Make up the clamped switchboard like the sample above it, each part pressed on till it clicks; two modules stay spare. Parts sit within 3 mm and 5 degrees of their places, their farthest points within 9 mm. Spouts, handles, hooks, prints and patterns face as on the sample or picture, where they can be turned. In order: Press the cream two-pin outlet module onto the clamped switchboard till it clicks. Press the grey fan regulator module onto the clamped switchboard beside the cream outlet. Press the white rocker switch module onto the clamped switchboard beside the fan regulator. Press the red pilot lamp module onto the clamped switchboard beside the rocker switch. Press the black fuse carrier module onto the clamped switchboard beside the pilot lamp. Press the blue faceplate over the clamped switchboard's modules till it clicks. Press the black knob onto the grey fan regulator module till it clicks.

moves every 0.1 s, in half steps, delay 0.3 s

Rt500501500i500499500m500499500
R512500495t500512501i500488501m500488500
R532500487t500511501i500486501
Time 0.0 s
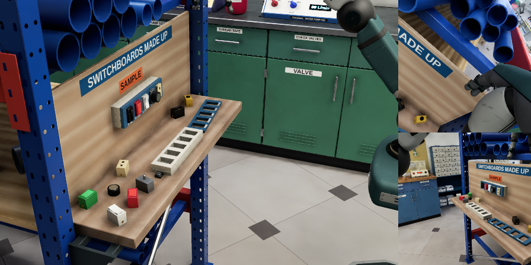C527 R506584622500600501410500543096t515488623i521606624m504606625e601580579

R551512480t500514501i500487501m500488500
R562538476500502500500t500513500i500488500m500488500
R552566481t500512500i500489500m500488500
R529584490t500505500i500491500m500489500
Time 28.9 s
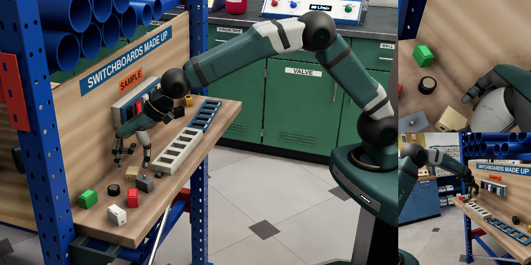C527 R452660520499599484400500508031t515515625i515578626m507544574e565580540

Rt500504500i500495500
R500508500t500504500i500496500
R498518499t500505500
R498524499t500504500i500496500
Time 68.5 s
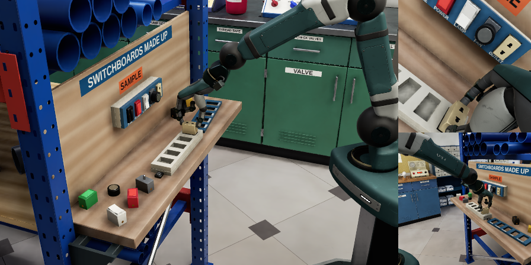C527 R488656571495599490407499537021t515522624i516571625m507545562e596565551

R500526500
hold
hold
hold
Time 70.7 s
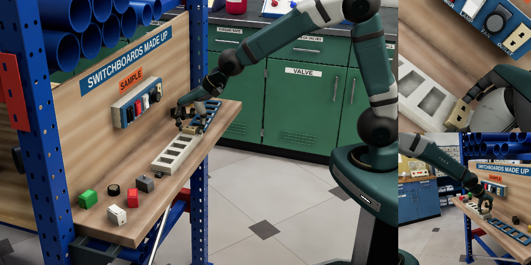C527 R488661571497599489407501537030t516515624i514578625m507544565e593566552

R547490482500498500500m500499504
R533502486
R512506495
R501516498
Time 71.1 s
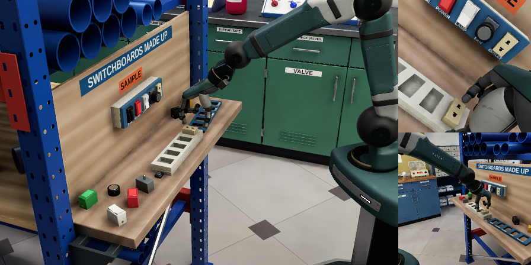C527 R493655570496599489407500538032t516514625i515580625m506544573e599564550

R500524497
R500518497
Ri500500501
hold
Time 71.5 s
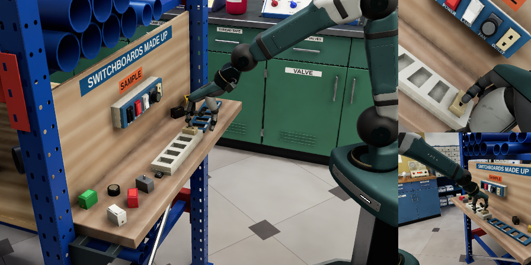C527 R496657568496599489407500537032t516514625i515579625m506543574e603563550

hold
R500500500i500501501
R497486497
R489486485498498499500
R479492469498494499500
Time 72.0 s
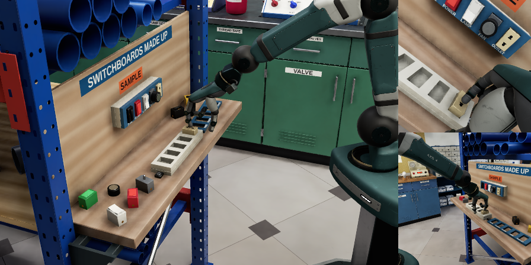C527 R496657568494599489407498537031t516514625i515578625m506543574e603563550

R463498448498488499500i500500499
R450500429497486500500
R445500420499484502500
R443500418499484502500
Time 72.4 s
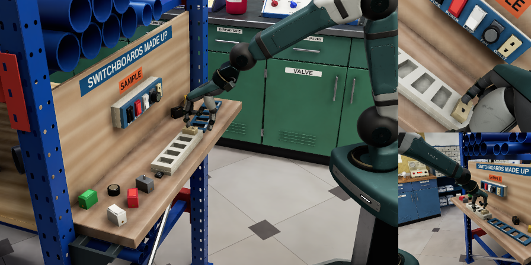C527 R494655565496599489406500535032t516514625i515580626m506543574e602564549

R443500416497484500500
R444500414497486500500
R444500414497486503500
R443500416497488503500
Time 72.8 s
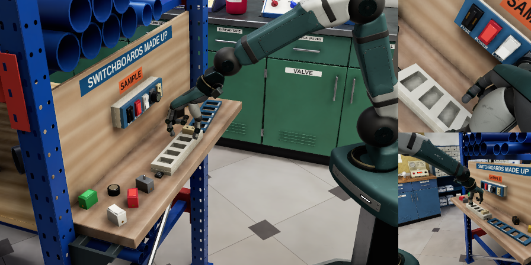C527 R483655550497599487403500524032t516514625i515579625m506543574e593566548

R444500417497488500500
R443500418497490500500
R438500427496492502500
R436502439497494503500
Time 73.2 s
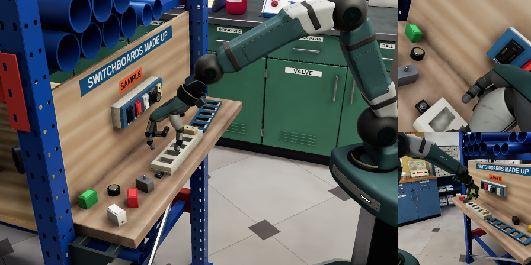C527 R471655532498599485401500514032t516514625i515579625m506543574e582570545

R450510466
R467516493499502502500
R486510504
R496504502
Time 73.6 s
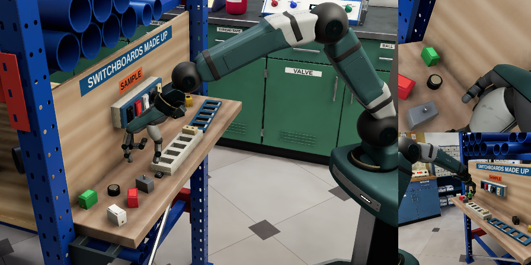C527 R458655517499599484400500507032t516514625i515579625m506543574e570576540

hold
hold
R500516497
R500530494500498500500
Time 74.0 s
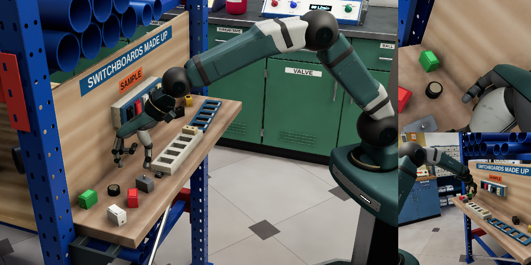C527 R453657516499599483400500508032t516514625i515579625m506543574e566579539

R498536496
R497532497
R492520494
R487508487
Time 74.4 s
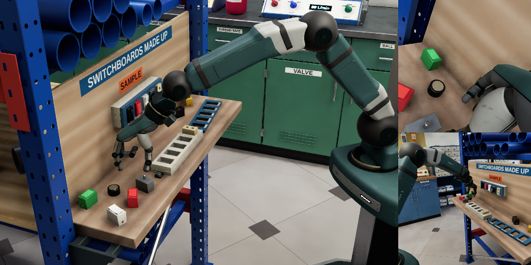C527 R453660516499599483400500507032t516514625i515579625m506543574e565580539

R480502483500498500500
R477500484
R479500482500498500500
R484498482500498500500
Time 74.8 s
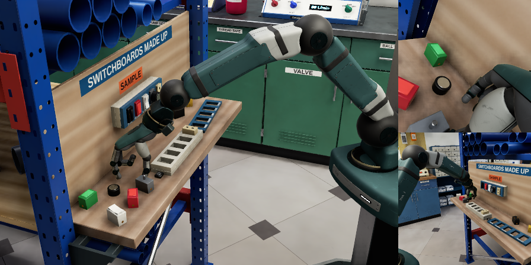C527 R451665514499598483400500507032t516514625i515579625m506543574e563582538

R491496489
R497492497
R502482501
R503470500
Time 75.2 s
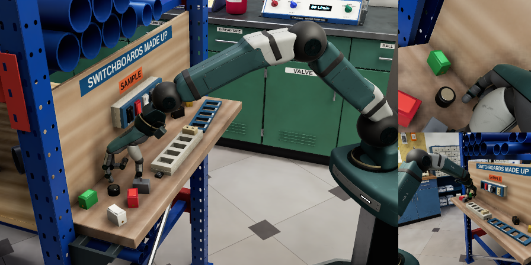C527 R447665510500599483400501505032t516514625i515579625m506543574e559585536

R511458496500498500500
R523452488
R544466479500494500500
R557490472500492500500
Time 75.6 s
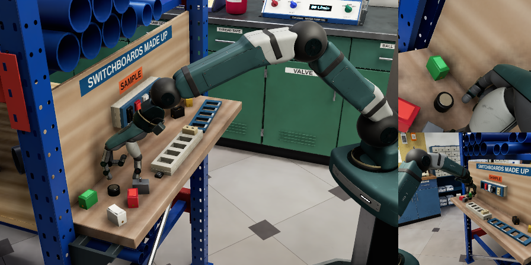C527 R447661510500598483400500505032t516514625i515579625m506543574e560585536

R545510478
R523518488
R507516495
hold
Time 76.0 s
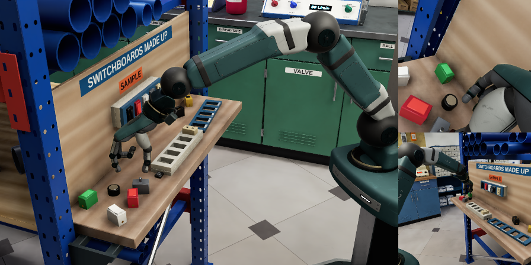C527 R455654506500599483400500501032t516514625i515579625m506543574e567579536

hold
hold
R503510500t500501499
R506520500t500505499i500495500m500500499
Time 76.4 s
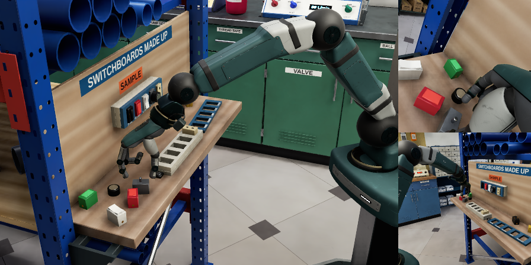C527 R458657505500598483400500501032t516514625i515579625m506543574e569578536

R503526500t500500499i500500501m500500501
R500522500t499504500i500496500m500500499
R500514500t499499500i500501500m500500501
hold
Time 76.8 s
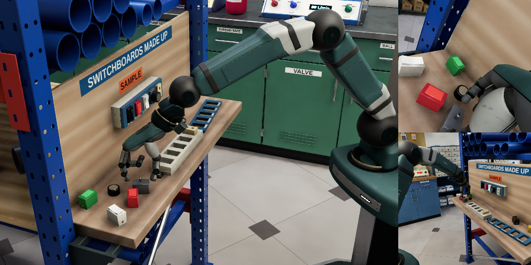C527 R459660505500598483400500501028t516517624i515577625m506543574e569578536

hold
hold
Rt500504500i500495500
hold
Rt500504500i500495500
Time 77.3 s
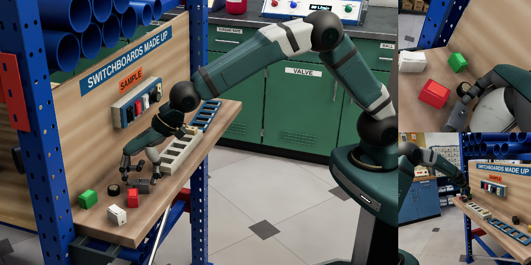C527 R459662505500598483400500501029t515516624i515578625m506543575e568578535

Rt500504500i500495500
Rt500499500i500498500
Rt501506499i501493499m500500499
Rt501514497i501486496m500500497
Rt502521495i502480494
R502496501i502481495m500500497
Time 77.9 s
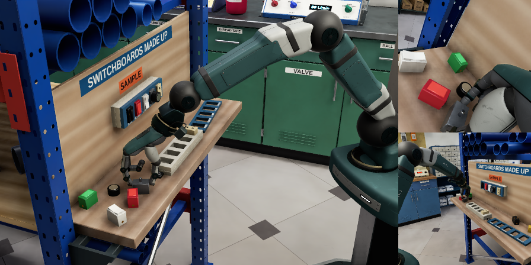C527 R459662505500598483400500501023t515520624i515573626m506543575e568578535

R500480503t502521495i503481495m500500497
R504464508m500500497
R519462539500506500500m500500497
R533470572500512500500
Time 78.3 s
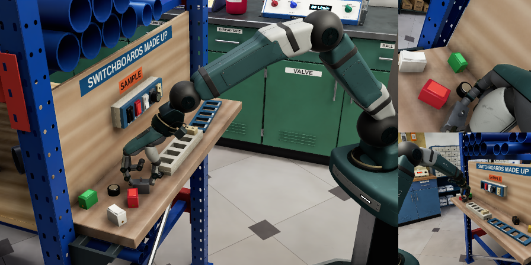C527 R459662505500598483400500501021t515521624i515570625m506543572e568578535

R542484593500514500500m500500497
R543494598500516500500
R544500600501518498500m500500497
R543500601501518498500
